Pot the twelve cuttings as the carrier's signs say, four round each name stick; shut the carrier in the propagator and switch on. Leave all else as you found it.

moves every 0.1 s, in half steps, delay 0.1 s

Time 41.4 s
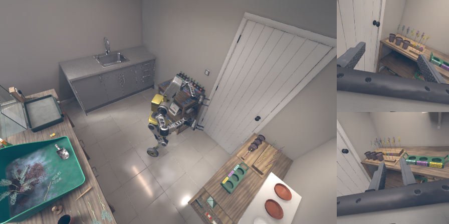C547 R627790472595509469469500405030e520772443 L662790577595509469469500405110e598784666

B551500494
B555499493
B560499493
B564500493
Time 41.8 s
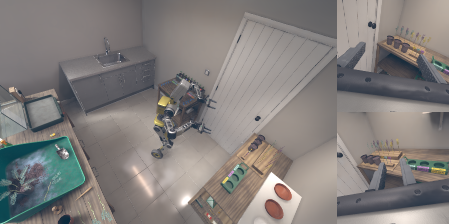C547 R646790463594509467467500406030e538772436 L684790566594509467467500406110e620784657

B567500492
B570499491
B572499491
B573499491
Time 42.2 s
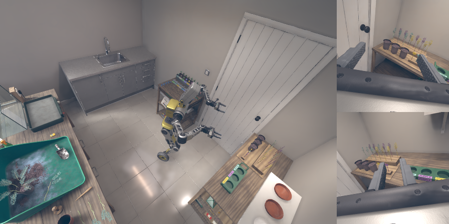C547 R671790450593509465465500406030e562772426 L711790552593509465464500407110e649784645

B573500492
B572500492
B571500492
B569499491
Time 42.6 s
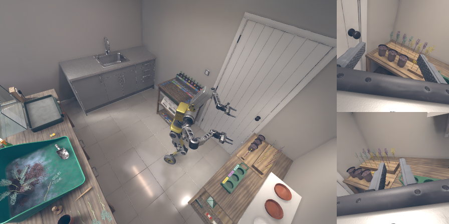C547 R698790436592509463463500407030e588772415 L741790537592509462462500407110e680784631

B566499492
B562499492
B558500493
B553500494
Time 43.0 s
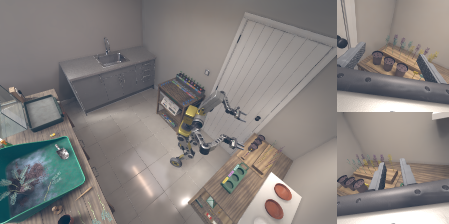C547 R721790422591509460460500408030e611772403 L766790522591509460460500408110e709784618

B548500495
B542500495
B535500495
B528500496
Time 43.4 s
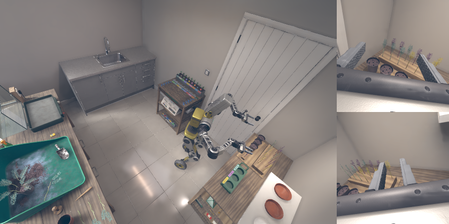C547 R738790412591509459459500409030e628772395 L784790512591509459458500409110e730784608

B521500498
B514500499
hold
B501500495
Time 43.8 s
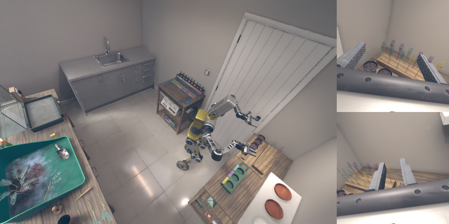C547 R745790408591509458458500409030e636772391 L792790507590509458458500409110e739784603

B499500486
B500500474
R499502498 L501500497 B500500463
L499500496 B501500452
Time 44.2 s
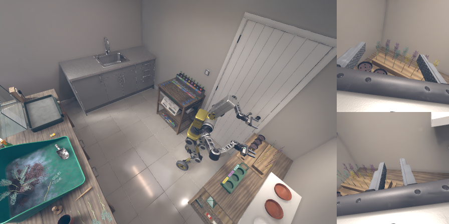C547 R738790403588509454453500412030e631772391 L791790500588509453453500412110e743784599

R497500499 B501500443
L499500498 B500500435
R499500498 B500500429
B500500425
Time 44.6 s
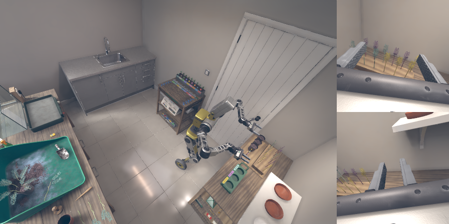C547 R717790388579509439439500421030e610772395 L785790474578509439438500421110e755784581

L499500498 B500500422
R500500500 B500500421
B500500422
B500500424
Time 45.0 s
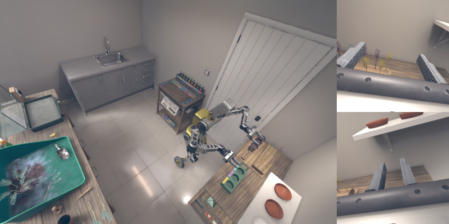C547 R684790374562509422422500437030e583772406 L771790442562509422422500438110e767784553

B500500428
B500500435
B500500443
L501500502 B500500452
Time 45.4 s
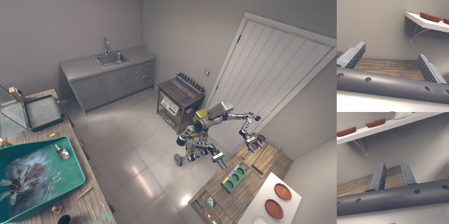C547 R654790369545509411411500455030e561772421 L753790417545509411411500455110e772784526

R502500499 B500500461
L503500501 B500500472
L503500501 B500500484
R504500500 L503500503
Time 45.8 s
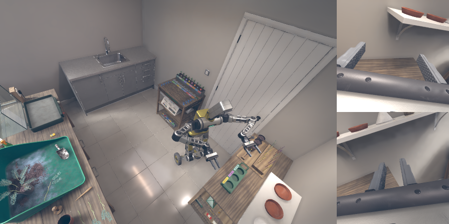C547 R639790368535509407407500465030e550772432 L742790406535509407406500465110e772784511

hold
hold
hold
R504508494501494502540 L507508508503498501483
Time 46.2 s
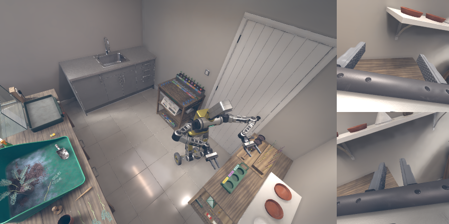C547 R639790369535509407406500465030e550772432 L742790406535509407406500465110e772784510

R511518489503486501540 L516518518503496503500
R518530484503476503540 L531536535506492504500
R521538483504470505540e479540502 L545550549509488505500
R519544484504468505535 L556560560511486506500
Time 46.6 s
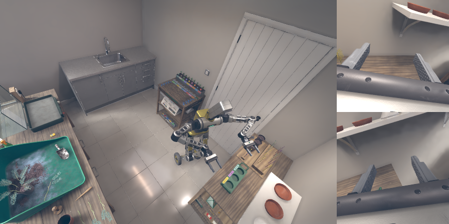C547 R642795366546511412412499453090e548775433 L747796411538513409408499461093e773786514

R518544486506466504500 L558566565514486507500
R517542489506466504500 L561570568514484509500
R514542492504466505500 L561568568514484507500
R511544496504466505500 L561568568514484507500
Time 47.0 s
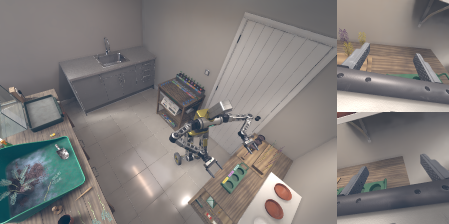C547 R645804363566516426426498433110e545781433 L760810425547524415413498451093e774793530

R508544499506466504500 L559570569514484507500
R505542502506468504500 L559568569514484507500
R501542504504468505500 L558568572514484509500
R498542505504466505500 L558566576512480508500
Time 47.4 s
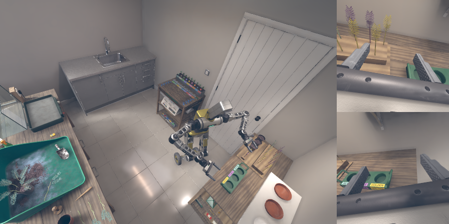C547 R647814363581521445444498417110e544786433 L773825440555535424419499441093e771798546

R496542506506466504500 L553562580512478508500e469518564
R494536507504472505500 L546558585509476507500
R494526507503480503500 L542556591507472508500
R497514503501490502500 L538554597507470508500
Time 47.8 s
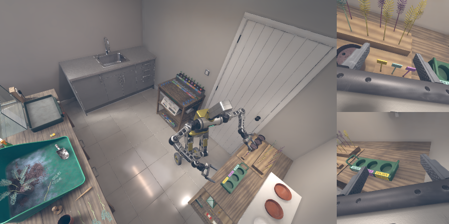C547 R646822364590525465464500407110e545791431 L784838458564544437430499429093e765801560

R500504500500496500500 L535548594507470506500
L532544580504474505500e469506540
R500500500 L532540558504480505500e479508523
L530528527503488503500
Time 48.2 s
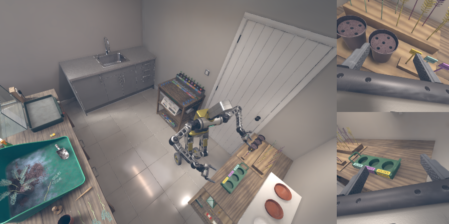C547 R645823364591526468467500406110e545792431 L791848476573549452446499416093e757802571

L523520504
L513510495500498500500
hold
L500500500
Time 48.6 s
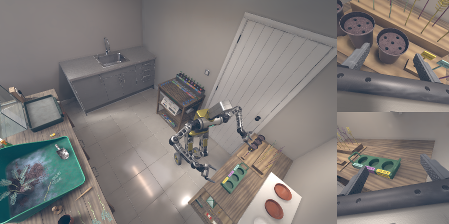C547 R646823364591526468467500406110e545792431 L795852478574550456449500414093e758802571

hold
L500502500
L505508496
L510518494
L518532491
